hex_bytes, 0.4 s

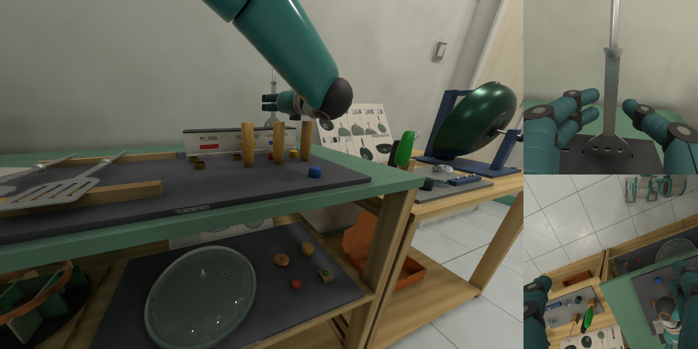R 295 -203 145, 0 100 -1, -100 0 0, 126, tips 0 -75 146, 12 74 147, -12 74 147. L 38 -16 567, -38 0 92, 92 0 38, 25, tips 0 21 146, 12 -20 147, -12 -20 147. Base. Camera 138, 0 35 94, 100 0 0

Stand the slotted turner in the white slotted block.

8008008008008008000008008008008008008008008008008407DD708800800800CA9800800800800800800800800800800800800
